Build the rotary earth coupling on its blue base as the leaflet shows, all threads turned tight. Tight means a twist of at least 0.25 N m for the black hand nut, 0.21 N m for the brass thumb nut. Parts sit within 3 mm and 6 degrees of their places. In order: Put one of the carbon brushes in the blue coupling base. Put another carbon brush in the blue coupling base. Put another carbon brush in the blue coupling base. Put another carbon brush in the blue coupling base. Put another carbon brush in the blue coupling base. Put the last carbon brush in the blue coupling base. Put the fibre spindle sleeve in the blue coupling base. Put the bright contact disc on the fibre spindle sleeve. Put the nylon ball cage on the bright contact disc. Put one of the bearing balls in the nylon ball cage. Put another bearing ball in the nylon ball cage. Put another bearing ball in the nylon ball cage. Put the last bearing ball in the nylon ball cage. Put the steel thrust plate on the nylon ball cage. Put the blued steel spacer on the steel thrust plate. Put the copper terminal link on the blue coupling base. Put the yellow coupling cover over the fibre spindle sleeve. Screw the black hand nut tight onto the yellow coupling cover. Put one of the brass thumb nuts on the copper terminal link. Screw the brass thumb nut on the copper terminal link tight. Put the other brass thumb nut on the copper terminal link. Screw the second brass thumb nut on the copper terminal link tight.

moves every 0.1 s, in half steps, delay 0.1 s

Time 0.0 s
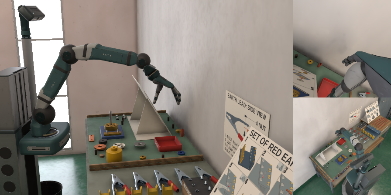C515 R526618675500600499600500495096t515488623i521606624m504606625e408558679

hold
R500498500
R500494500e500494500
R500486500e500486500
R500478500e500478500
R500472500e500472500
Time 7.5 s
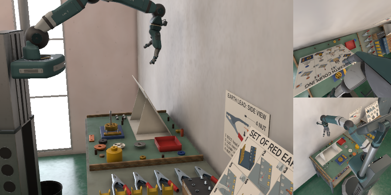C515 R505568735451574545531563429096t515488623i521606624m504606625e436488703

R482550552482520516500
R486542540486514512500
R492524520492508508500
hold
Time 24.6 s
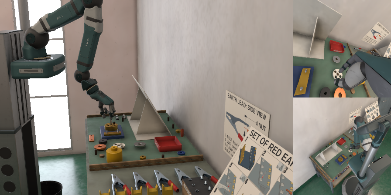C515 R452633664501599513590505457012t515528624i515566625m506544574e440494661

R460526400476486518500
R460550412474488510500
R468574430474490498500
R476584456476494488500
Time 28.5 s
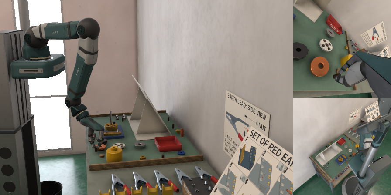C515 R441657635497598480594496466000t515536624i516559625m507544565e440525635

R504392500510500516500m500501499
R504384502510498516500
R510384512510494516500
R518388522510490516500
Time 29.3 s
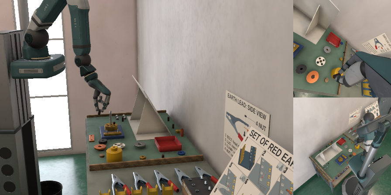C515 R448615645480597489597518481001t515536624i516559625m507545563e420473656

R562484602502464504500
R558496610502464502500
R544498618502464500500
R528500624502464498500
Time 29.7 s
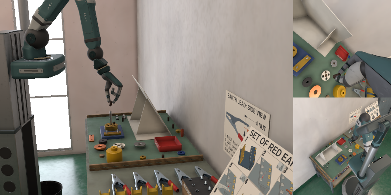C515 R460612665480597485598521506001t515536624i516559625m507545563e420469670

R508500626502464498500
R490502626502464500500
R474504624502464500500
R464512620502464498500
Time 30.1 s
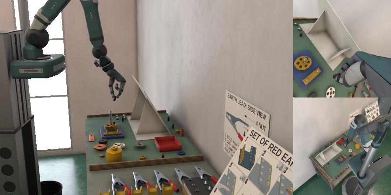C515 R461612689485597480593521531001t515536624i516559625m507545563e421469683

R458528612502466494500
R458552602504468490500
R462578582506474486500
R470598562508480482500
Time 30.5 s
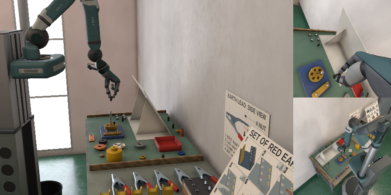C515 R454619709495598479584516553001t515536624i516559625m507545563e424473697

R480608540510488480500
R486614524510494478500
R490604510510498480500
R492582504508498484500
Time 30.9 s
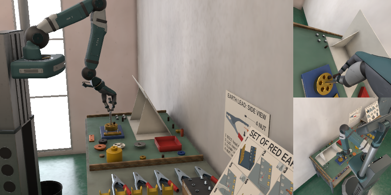C515 R451641716510598484580501559001t515536624i516559625m507545563e440498710

R496552502
R498524502502500496500
hold
hold
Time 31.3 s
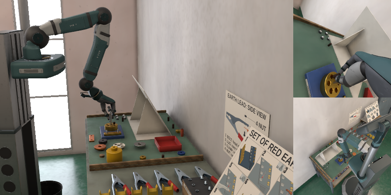C515 R451650717516598487580495560001t515536624i516559625m507545563e446515713

hold
R500506500502502500500
R500510502
R500512500
R500512500
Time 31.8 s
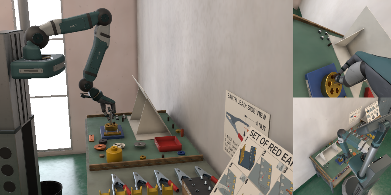C515 R451651717516598488581494559001t515536624i516559625m507545563e446516714

R500512500
R500512500
R500514500
R500512500
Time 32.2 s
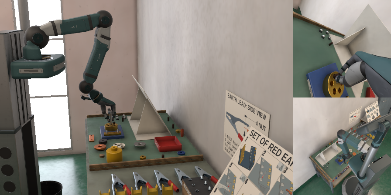C515 R451654717516598488581494559001t515536624i516559625m507545563e447519714

hold
R498502500
hold
hold
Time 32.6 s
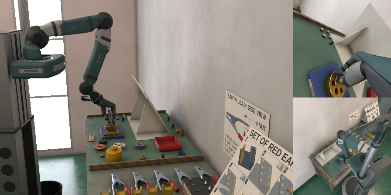C515 R451655717516598488581494559001t515536624i516559625m507545563e447521714

Rt500505498i501495498
Rt500502500i500498500
Rt500499500i500501500
Rt500497500i500503500
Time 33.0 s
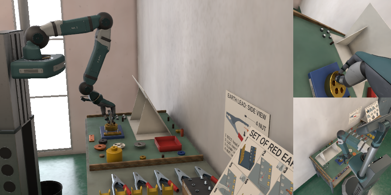C515 R451656717516598488581494559001t515536624i516559625m507545563e447521714

hold
hold
Rt500498500m500500502
Rm500501504
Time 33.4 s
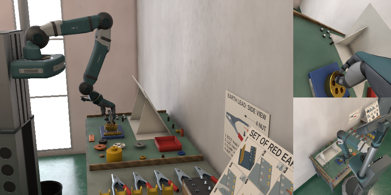C515 R451656717516598488581494559005t515533624i516562625m507545563e447521714

Rm500499505
Rm500499508
R502494500500500502500
R502466498498500506500m499500505
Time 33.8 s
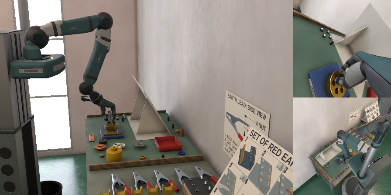C515 R451656717516598488581494559006t515532624i516562625m507544569e447521714

R502434494494502512500t500496500i499504500
R504410486492502516500
R508402476488502520500
R510408456486506518500t500498500m500499501
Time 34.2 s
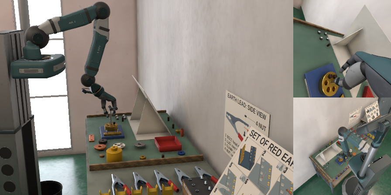C515 R451644716509598484581502558010t515529624i515564625m506544574e443505711

R514418434488508514500
R516442414488510506500
R518464400488512500500
R522484392488514494500
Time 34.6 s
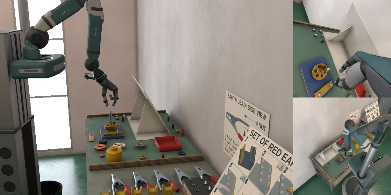C515 R453627703499597476584515553012t515528624i515566625m506543575e434483698

R528494390488514490500
R536500390488514490500
R544502392488514490500
R556502396488512492500
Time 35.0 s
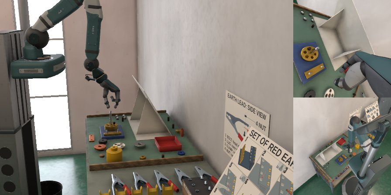C515 R458625682500595468589514543012t515528624i515566625m506543575e435482683

R562500402486508492500
R568500408486506494500
R572500414488504494500
R578500418488502494500
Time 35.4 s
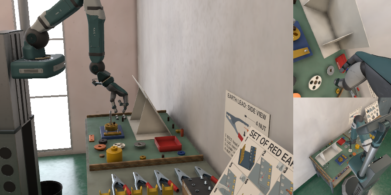C515 R470625662503592460592513536012t515528624i515566625m506543575e436484671

R582502422490502496500
R582500426490500496500
R582500428490500496500
R582502430490498494500
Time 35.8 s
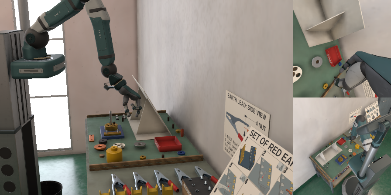C515 R487625646504588454593513534012t515528624i515566625m506543575e437488663

R582508430488498494500
R580520432488496492500
R576534434488498488500
R568556444486498484500
